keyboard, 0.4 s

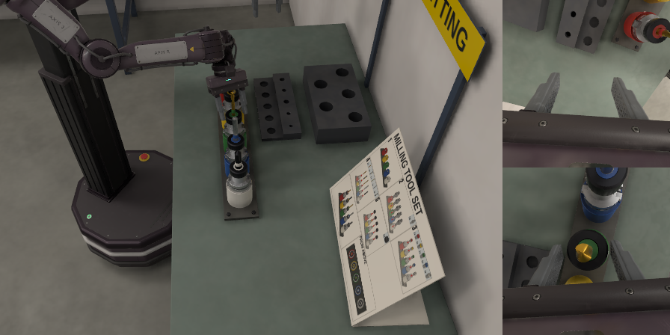R -61 1014 1036, 17 89 -43, -92 -1 -39, 60. L 43 859 1331, 0 100 0, -94 0 -33, 65. Base. Camera 1174, -1 78 63, 100 1 0

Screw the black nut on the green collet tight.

R> a3 s3 q37 x1 L> a1 r1 s1
